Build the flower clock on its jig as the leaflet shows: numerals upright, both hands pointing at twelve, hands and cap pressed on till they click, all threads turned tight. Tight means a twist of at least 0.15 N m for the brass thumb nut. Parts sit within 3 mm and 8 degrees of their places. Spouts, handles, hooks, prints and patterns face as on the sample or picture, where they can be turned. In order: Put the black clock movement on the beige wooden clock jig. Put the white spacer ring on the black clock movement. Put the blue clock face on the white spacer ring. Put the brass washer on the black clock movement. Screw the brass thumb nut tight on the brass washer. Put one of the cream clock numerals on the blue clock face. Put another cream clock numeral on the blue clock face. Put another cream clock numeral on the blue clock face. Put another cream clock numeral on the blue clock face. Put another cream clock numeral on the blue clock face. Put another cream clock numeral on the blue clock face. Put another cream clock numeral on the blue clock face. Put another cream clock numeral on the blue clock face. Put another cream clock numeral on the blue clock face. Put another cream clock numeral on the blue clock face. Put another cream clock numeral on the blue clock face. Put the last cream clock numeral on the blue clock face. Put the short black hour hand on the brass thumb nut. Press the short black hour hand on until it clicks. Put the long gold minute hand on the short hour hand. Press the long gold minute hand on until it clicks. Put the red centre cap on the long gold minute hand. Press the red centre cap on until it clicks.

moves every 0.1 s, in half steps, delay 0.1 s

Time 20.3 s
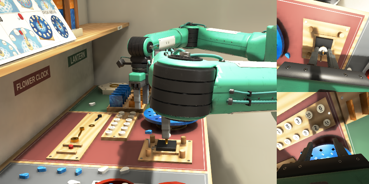C516 R501597546500600500543500590060e557541619 L518599479500600500484500401025e518538386

hold
hold
L502510500
L502520500
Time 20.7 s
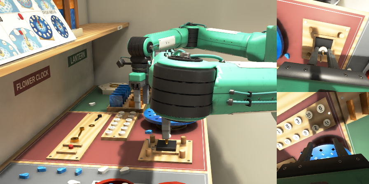C516 R501597546500600500543500590060e557541619 L518599479500600500484500401025e519538386

R502498500 L502524500
L502522498
L502514498
L500504500500500500511
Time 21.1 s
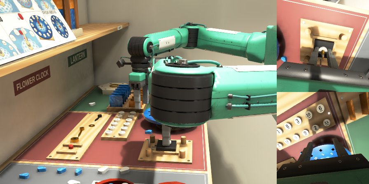C516 R501597546500600500543500590060e557541619 L518605479500600500484500401025e518541386

hold
hold
hold
L502494498
L502478498
